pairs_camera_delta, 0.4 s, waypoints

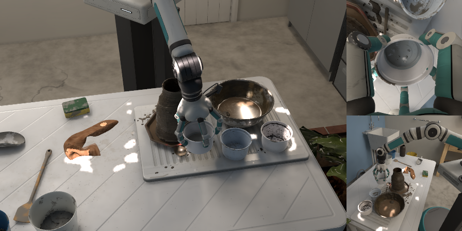R 80 54 1312, 16 75 64, -30 66 -69, 91, tips 0 -51 146, 51 -17 146, 32 44 146, -32 45 146, -51 -17 146. Camera 1051, -2 -75 -66

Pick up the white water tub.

position x=+20 y=-58 z=-14 rotation rx=-0.6 ry=-3.6 rz=-3.2 grip=-15 thumb thumb_x=+0 thumb_y=+8 thumb_z=-2 index index_x=-11 index_y=+4 index_z=-2 middle middle_x=-7 middle_y=-10 middle_z=-2 ring ring_x=+7 ring_y=-10 ring_z=-2 little little_x=+12 little_y=+5 little_z=-2
